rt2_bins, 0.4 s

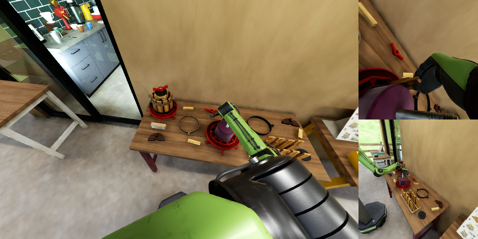R 472 -531 189, -16 -40 -90, 87 -48 6, 7, tips 15 36 125, 24 57 126, 7 57 125, -10 43 56. Base. Head -23 53. Camera 118 -30 827, 56 -24 -80, -39 -92 0

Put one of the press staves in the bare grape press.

0 128 128 128 128 128 128 208 128 121 128 128 135 128 128 134 128 128 128 129 128 128 128 128 128
